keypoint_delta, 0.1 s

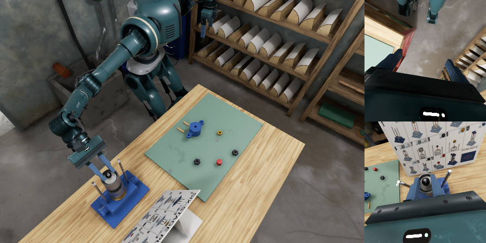R -232 705 319, 58 67 -46, -62 0 -78, 27. L 148 665 1136, 0 100 0, 41 0 91, 110. Base. Camera 937, 2 79 61, 100 -2 0

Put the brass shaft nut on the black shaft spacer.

R495494504504500505496500495
